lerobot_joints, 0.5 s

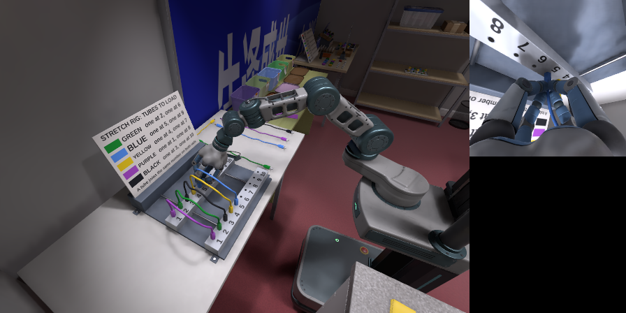R joints 27 -53 49 68 -9 34 -52, 744 238 896, 37 33 -87, 1 93 36, 8, tips 0 -11 158, 13 0 158, 0 15 159, -15 0 158. Torso joints 559. Base. Camera 384 711 1515, 31 -69 -66, -91 -42 1
{"j1.pos": 26.6, "j2.pos": -52.6, "j3.pos": 48.6, "j4.pos": 67.6, "j5.pos": -9.2, "j6.pos": 34.4, "j7.pos": -52.4, "grip.pos": 5, "thumb_x.pos": 0.0, "thumb_y.pos": -11.0, "thumb_z.pos": 157.9, "index_x.pos": 12.7, "index_y.pos": 0.0, "index_z.pos": 158.3, "middle_x.pos": 0.0, "middle_y.pos": 15.5, "middle_z.pos": 158.9, "ring_x.pos": -15.0, "ring_y.pos": 0.0, "ring_z.pos": 158.1, "t1.pos": 559.2, "forward.pos": 0.0, "left.pos": 0.0, "turn_left.pos": 0.0}

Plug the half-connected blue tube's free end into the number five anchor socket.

{"j1.pos": 26.7, "j2.pos": -52.7, "j3.pos": 48.4, "j4.pos": 67.7, "j5.pos": -9.2, "j6.pos": 34.4, "j7.pos": -52.3, "grip.pos": 24, "thumb_x.pos": 0.0, "thumb_y.pos": -26.2, "thumb_z.pos": 157.9, "index_x.pos": 25.9, "index_y.pos": 0.0, "index_z.pos": 157.4, "middle_x.pos": 0.0, "middle_y.pos": 31.3, "middle_z.pos": 156.1, "ring_x.pos": -27.0, "ring_y.pos": 0.0, "ring_z.pos": 157.5, "t1.pos": 559.4, "forward.pos": 0.0, "left.pos": 0.1, "turn_left.pos": 0.0}
